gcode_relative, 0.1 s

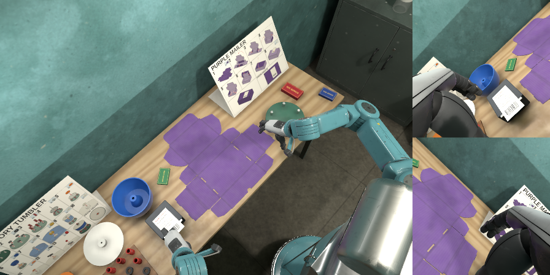R 519 -153 1037, 1 0 -100, 100 0 1, 96, tips 15 -8 124, 21 102 125, 4 105 125. L 473 357 1089, 1 0 -100, -100 0 -1, 96, tips 15 8 124, 21 -102 125, 4 -104 125. Base. Camera 256 300 2067, 39 -24 -89, -69 -71 -11

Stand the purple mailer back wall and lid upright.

T1 G91 G1 X13.2 Y-1.9 Z-9.8 A0.0 B-0.7 C0.0 S92.6
T1 M100 (index) -0.1 -1.7 0.1
T1 M100 (middle) 0.0 -1.0 0.0
T2 G91 G1 X13.9 Y-8.0 Z-10.9 A0.0 B-0.4 C0.0 S83.7
T2 M100 (thumb) 0.1 -2.2 0.6
T2 M100 (index) 0.0 1.7 0.4
T2 M100 (middle) 0.0 1.4 0.0
